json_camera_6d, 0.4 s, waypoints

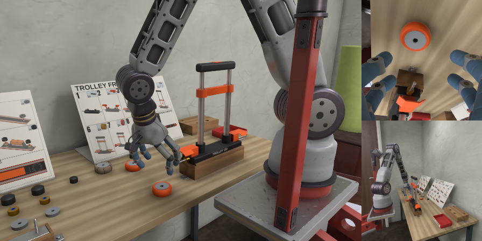R -64 119 778, 17 81 56, -89 -12 44, 75, tips 19 -46 147, 18 45 147, -18 45 147, -18 -45 147. Base. Camera 426, 0 -96 -28
{"arm": {"position": [-0.064, 0.119, 0.778], "rotation": [-0.428, 0.571, -0.701, -0.888, -0.119, 0.445], "gripper": 0.075, "thumb": [0.019, -0.046, 0.147], "index": [0.018, 0.045, 0.147], "middle": [-0.018, 0.045, 0.147], "ring": [-0.018, -0.045, 0.147]}, "base": [0.000, 0.000, 0.000]}

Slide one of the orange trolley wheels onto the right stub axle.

{"arm": {"position": [-0.054, 0.147, 0.777], "rotation": [-0.426, 0.564, -0.708, -0.890, -0.118, 0.441], "gripper": 0.076, "thumb": [0.019, -0.046, 0.147], "index": [0.018, 0.045, 0.147], "middle": [-0.018, 0.045, 0.147], "ring": [-0.018, -0.045, 0.147]}, "base": [0.000, 0.000, 0.000]}
